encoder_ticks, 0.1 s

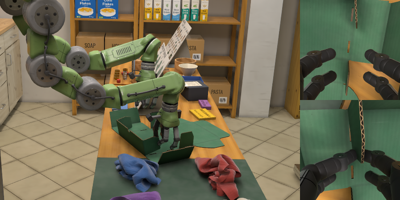R joints 5 -2 46 54 147 123 42, 525 -201 885, 0 16 -99, -2 99 16, 0, tips 19 3 142, 18 16 145, -18 30 147, -18 -29 146. L joints -13 29 16 61 130 147 53, 563 45 954, -14 -12 -98, -11 99 -11, 39, tips 18 27 147, 18 -28 146, -18 -27 147, -18 28 146. Torso joints 803. Base. Camera -272 -1541 1592, 45 83 -33, 88 -47 3
2110,2027,2574,2661,3716,3448,2530,0,19,3,142,18,16,145,-18,30,147,-18,-29,146,1899,2379,2234,2744,3525,3726,2647,39,18,27,147,18,-28,146,-18,-27,147,-18,28,146,803,0,0,2048

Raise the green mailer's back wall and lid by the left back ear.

2110,2025,2573,2663,3717,3444,2532,0,19,18,132,18,0,139,-18,30,146,-18,-30,146,1935,2507,2127,2667,3688,3553,2695,39,18,27,147,18,-27,146,-18,-27,147,-18,28,146,803,0,0,2048
